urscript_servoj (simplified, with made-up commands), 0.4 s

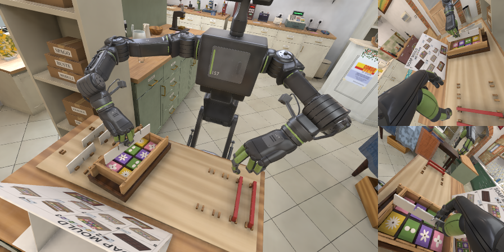R joints 85 56 -89 79 119 -65 -60, 527 -272 152, 0 0 -100, 26 97 0, 0, tips 15 40 125, 25 54 126, 7 54 125, -10 43 56, -22 42 51. L joints 72 37 -48 83 85 -84 -23, 557 155 250, 0 0 -100, -47 88 0, 60, tips 15 -9 125, 24 -84 125, 6 -84 126, -10 -40 66, -21 -39 59. Torso joints 457. Base. Camera 926 52 647, -75 -18 -64, -31 95 10
right: servoj([1.4783, 0.9784, -1.5485, 1.3759, 2.0821, -1.1343, -1.0501])
right: rq_move(255)
right: set_thumb([0.015, 0.040, 0.125])
right: set_index([0.025, 0.054, 0.126])
right: set_middle([0.007, 0.054, 0.125])
right: set_ring([-0.010, 0.043, 0.056])
right: set_little([-0.022, 0.042, 0.051])
left: servoj([1.2592, 0.6374, -0.8435, 1.4558, 1.4834, -1.4597, -0.3966])
left: rq_move(94)
left: set_thumb([0.015, -0.009, 0.125])
left: set_index([0.024, -0.084, 0.125])
left: set_middle([0.006, -0.084, 0.126])
left: set_ring([-0.010, -0.040, 0.066])
left: set_little([-0.021, -0.039, 0.059])
set_torso([0.457])
set_base([0.000, 0.000, 0.0000])

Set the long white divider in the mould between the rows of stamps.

right: servoj([1.4745, 0.9254, -1.5558, 1.3210, 2.1183, -1.1868, -1.1574])
right: set_thumb([0.017, 0.052, 0.121])
right: set_index([0.022, 0.048, 0.123])
right: set_middle([0.006, 0.050, 0.123])
left: servoj([1.2552, 0.6394, -0.8434, 1.4592, 1.4827, -1.4568, -0.3965])
left: rq_move(93)
left: set_thumb([0.015, -0.008, 0.125])
left: set_index([0.023, -0.084, 0.125])
left: set_middle([0.006, -0.085, 0.125])
set_torso([0.459])
set_base([0.000, 0.000, 0.0001])
